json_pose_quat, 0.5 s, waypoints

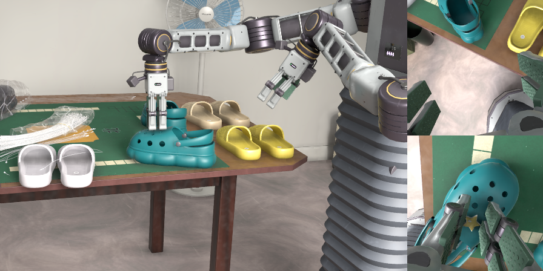R 662 -352 114, -4 4 -100, -16 -99 -3, 25. L 408 -136 227, 34 -37 -86, -72 -70 1, 112. Camera 1184 1325 585, -36 -89 -28, -93 36 6
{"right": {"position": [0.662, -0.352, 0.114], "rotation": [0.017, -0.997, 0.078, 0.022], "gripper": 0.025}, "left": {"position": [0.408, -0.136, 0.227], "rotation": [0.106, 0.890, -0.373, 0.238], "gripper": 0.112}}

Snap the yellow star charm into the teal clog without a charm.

{"right": {"position": [0.659, -0.351, 0.115], "rotation": [-0.003, -0.995, 0.101, -0.020], "gripper": 0.000}}
